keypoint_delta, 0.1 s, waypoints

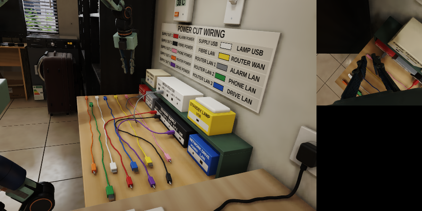R -131 231 1075, 8 95 32, 97 -1 -23, 20. Camera 1129, 3 36 93, 100 -8 0

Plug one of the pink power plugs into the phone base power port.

R504539502479500494482501513
